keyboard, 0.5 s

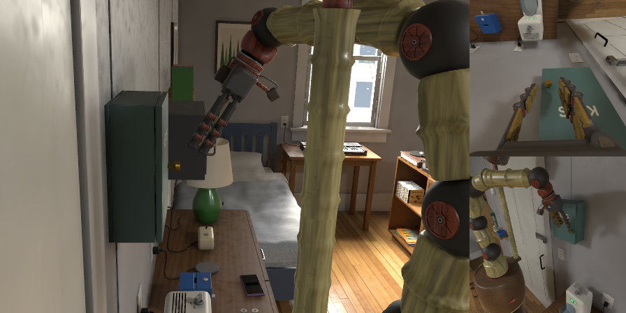R -64 231 987, -50 86 -4, 9 0 -100, 50. Camera 1812, 1 26 97, 100 -4 0

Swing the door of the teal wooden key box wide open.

> a2 f3 w1 x10
